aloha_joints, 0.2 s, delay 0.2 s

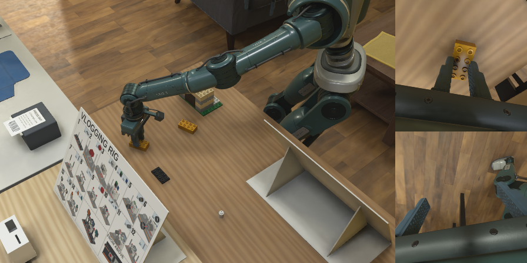R joints 55 84 -82 124 70 -70 -37, 308 -357 83, 0 -1 -100, -99 16 0, 110. L joints 71 44 -96 36 98 -68 -15, 545 495 31, 0 0 -100, 10 99 0, 25. Torso joints 394. Base. Camera 51 1377 1144, 21 -65 -73, -95 -30 0
[1.239, 0.773, -1.675, 0.628, 1.710, -1.180, -0.266, 0.22, 0.952, 1.466, -1.436, 2.172, 1.229, -1.222, -0.641, 1.00, 0.394, 0.000, 0.000, 0.000]

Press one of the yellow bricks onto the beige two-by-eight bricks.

[1.367, 0.907, -1.802, 0.990, 1.684, -1.173, -0.066, 0.13, 0.955, 1.469, -1.433, 2.175, 1.233, -1.226, -0.642, 1.00, 0.392, 0.000, 0.000, 0.000]
